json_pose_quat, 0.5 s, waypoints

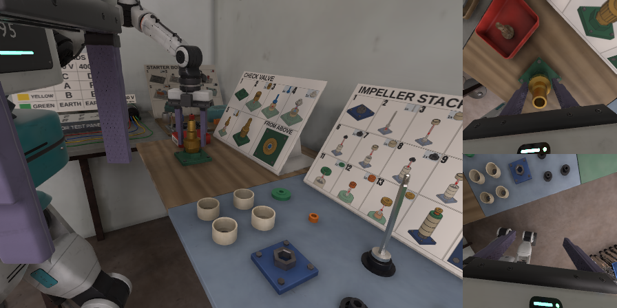R 357 -227 227, 0 0 -100, 0 -100 0, 128. L 375 350 61, 0 0 -100, 98 -21 0, 65. Base. Camera 471 -412 330, 4 92 -38, 100 -4 2
{"right": {"position": [0.357, -0.227, 0.227], "rotation": [0.001, -1.000, 0.001, 0.000], "gripper": 0.128}, "left": {"position": [0.375, 0.350, 0.061], "rotation": [0.002, -0.779, -0.627, 0.000], "gripper": 0.065}, "base": [0.000, 0.000, 0.000]}

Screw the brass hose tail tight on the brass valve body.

{"right": {"position": [0.358, -0.227, 0.227]}, "left": {"position": [0.375, 0.350, 0.060], "rotation": [0.002, -0.775, -0.632, 0.000], "gripper": 0.041}, "base": [0.000, 0.000, -0.001]}
